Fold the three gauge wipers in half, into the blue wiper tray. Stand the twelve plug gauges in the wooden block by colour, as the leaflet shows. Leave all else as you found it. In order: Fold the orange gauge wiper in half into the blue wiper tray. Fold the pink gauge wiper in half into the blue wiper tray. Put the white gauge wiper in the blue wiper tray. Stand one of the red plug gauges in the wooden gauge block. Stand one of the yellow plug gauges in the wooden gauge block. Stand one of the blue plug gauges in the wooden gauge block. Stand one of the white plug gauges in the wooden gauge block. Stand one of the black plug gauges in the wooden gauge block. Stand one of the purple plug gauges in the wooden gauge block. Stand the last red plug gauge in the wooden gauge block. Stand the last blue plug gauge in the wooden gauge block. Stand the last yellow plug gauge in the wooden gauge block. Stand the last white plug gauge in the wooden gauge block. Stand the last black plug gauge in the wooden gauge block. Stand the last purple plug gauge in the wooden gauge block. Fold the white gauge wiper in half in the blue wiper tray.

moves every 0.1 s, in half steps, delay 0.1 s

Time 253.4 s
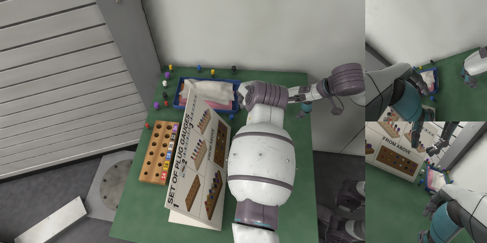C557 R579714387500600500411500545036t521529654i530586654m506586654e703712391 L535683375500600500521500402036t521470653i530414654m506413654e519642236

Le486460499
Le483446499
Le483444499
Le483444502
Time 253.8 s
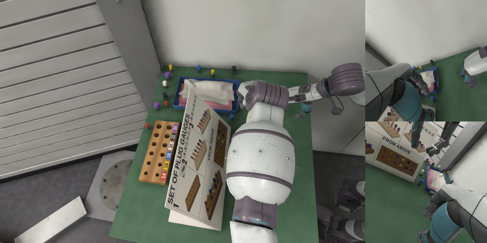C557 R579714387500600500411500545036t521529654i530586654m506586654e703712391 L535683375500600500521500402036t521470653i530414654m506413654e517635236

Le483444502
Le486442504
Le488442506
Le489444507
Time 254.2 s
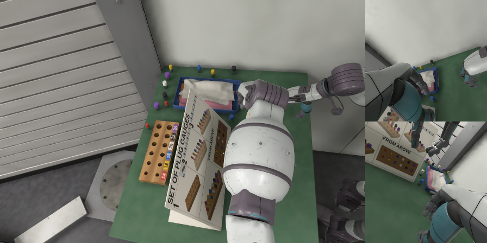C557 R579714387500600500411500545036t521529654i530586654m506586654e703712391 L535683375500600500521500402036t521470653i530414654m506413654e514624236

R501502498 Le489446507
L498500499e491444508
Le491442511
Le493444512
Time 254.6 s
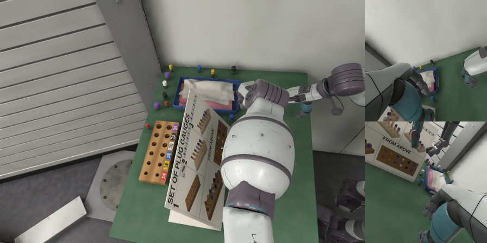C557 R579714386500600500411500545036t521529654i530586654m506586654e703712391 L535684375500600500521500402036t521470653i530414654m506413654e511609238

Le494444513
Le496442515
Le496442517
Le498442519
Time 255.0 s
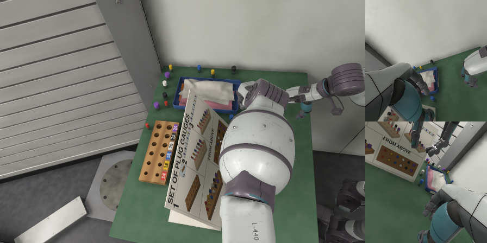C557 R579714386500600500411500545036t521529654i530586654m506586654e703712391 L535683375500600501520501402036t521470653i530414654m506413654e510600240

L500498500e499442520
Le502444520
hold
hold
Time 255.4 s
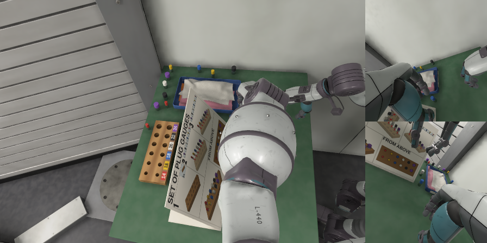C557 R579714386500600500411500545036t521529654i530586654m506586654e703712391 L535683375500600501520501402036t521470653i530414654m506413654e510589244

Le499494504
L498500499500498500500
hold
hold
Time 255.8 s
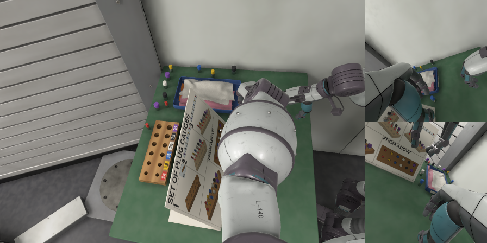C557 R579714386500600500411500545036t521529654i530586654m506586654e703712391 L535683374500600500521500402036t521470653i530414654m506413654e510587245

B505501496
B516503484
B531505469
B546506456
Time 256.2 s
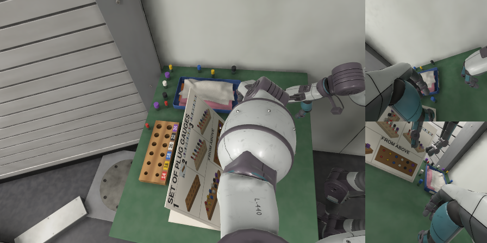C557 R579713388500600501412499547036t521529654i530586654m506586654e702712392 L535683377499600501520501402036t521470653i530414654m506413654e507587248

B556507447
B559508443
B556508446
B548506454
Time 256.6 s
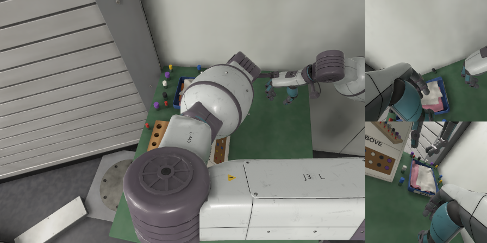C557 R570714412501600500420500561036t521529654i530586654m506586654e693712395 L524684408500600500503500400036t521470653i530414654m506413654e475587289

B535505465
B519503480
L507496495
hold
